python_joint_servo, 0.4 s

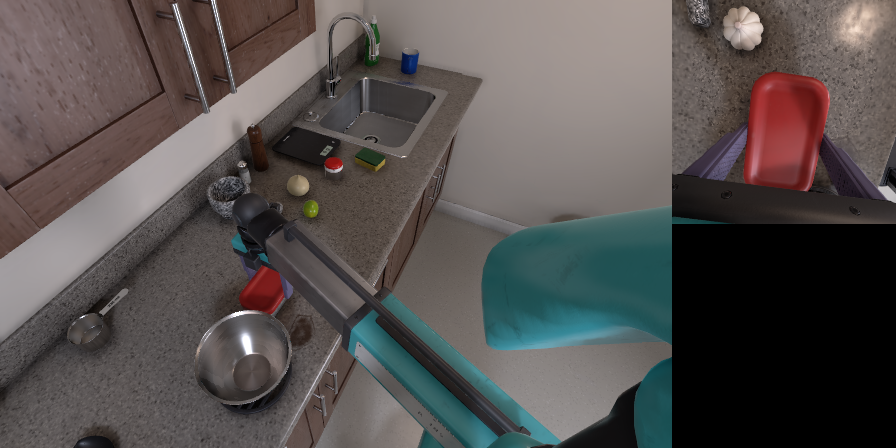R joints -72 94 191 0 -94 71, 273 674 61, 0 0 -100, 1 -100 0, 97. Torso joints 671. Camera -113 264 875, 59 33 -74, 47 -88 -2
arm.servo_j([-1.252, 1.646, 0.191, -0.002, -1.645, 1.245])
arm.gripper.move(0.097)
torso.move(0.671)

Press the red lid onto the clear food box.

arm.servo_j([-1.252, 1.628, 0.192, -0.002, -1.628, 1.245])
arm.gripper.move(0.087)
